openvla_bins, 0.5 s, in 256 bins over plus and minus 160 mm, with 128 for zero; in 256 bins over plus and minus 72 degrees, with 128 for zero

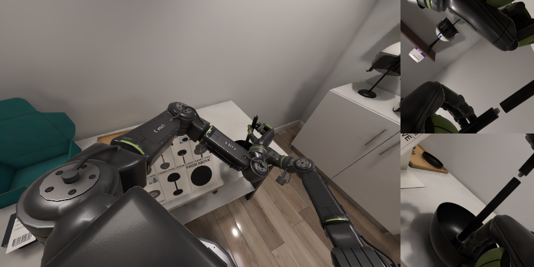R 275 140 725, -22 43 87, -57 -79 24, 0, tips 14 38 124, 23 50 125, 7 52 126, -10 43 56, -22 41 51. L 229 -30 615, -24 -70 67, -97 18 -16, 10, tips 16 -33 124, 24 -57 125, 6 -57 125, -10 -43 56, -22 -42 51. Base. Head 37 46. Camera 673, 0 -69 -73

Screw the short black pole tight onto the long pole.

128 128 128 128 128 128 1 128 128 128 128 128 128 128 128 128 128 128 128 128 128 128 129 126 132 126 126 130 0 128 128 128 128 128 128 128 128 128 128 128 128 128 128 128 128 128 128 128 128
